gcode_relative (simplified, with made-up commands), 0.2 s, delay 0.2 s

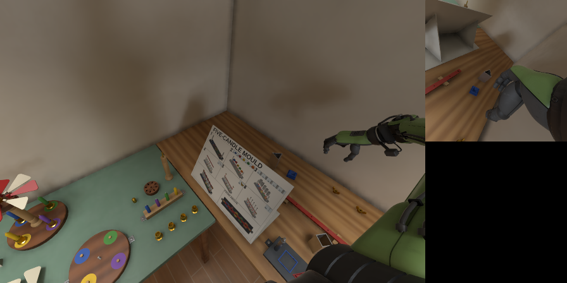R 379 -675 1018, 4 -9 -99, 90 43 0, 57, tips 15 11 125, 24 83 125, 6 83 125, -10 40 66. Base. Camera 127 -31 1541, 67 -27 -69, -37 -93 0

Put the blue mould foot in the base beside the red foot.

G91 G1 X-0.8 Y-0.3 Z-0.2 A0.0 B0.0 C0.0 S56.7
M100 (base) 0.0 0.0 2.7
